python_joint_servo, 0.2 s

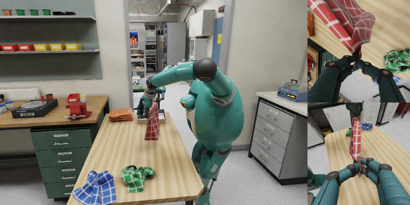R joints 72 90 -58 143 89 -35 100, 355 -100 261, 32 69 -64, 91 -42 0, 0, tips 0 -1 141, 12 6 145, -12 3 143. L joints 128 72 -115 114 -71 48 173, 476 162 261, 29 -25 -93, -37 86 -35, 0, tips 0 3 141, 12 -7 145, -12 -4 144. Torso joints 483. Base. Camera 495 1114 668, -9 -94 -32, -99 10 -2
right.servo_j([1.261, 1.570, -1.018, 2.495, 1.552, -0.603, 1.746])
right.gripper.move(0.000)
right.move_thumb(0.000, -0.001, 0.141)
right.move_index(0.012, 0.006, 0.145)
right.move_middle(-0.012, 0.003, 0.143)
left.servo_j([2.239, 1.257, -2.008, 1.981, -1.233, 0.842, 3.011])
left.gripper.move(0.000)
left.move_thumb(0.000, 0.003, 0.141)
left.move_index(0.012, -0.007, 0.145)
left.move_middle(-0.012, -0.004, 0.144)
torso.move(0.483)
base.move(0.000, 0.000, 0.000)

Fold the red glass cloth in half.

right.servo_j([1.234, 1.563, -1.035, 2.469, 1.541, -0.581, 1.706])
right.move_thumb(0.000, 0.018, 0.128)
right.move_index(0.012, -0.013, 0.134)
right.move_middle(-0.012, -0.014, 0.134)
left.servo_j([2.237, 1.222, -2.038, 1.959, -1.239, 0.807, 3.010])
left.move_thumb(0.000, -0.017, 0.128)
left.move_index(0.012, 0.014, 0.134)
left.move_middle(-0.012, 0.014, 0.134)
torso.move(0.481)
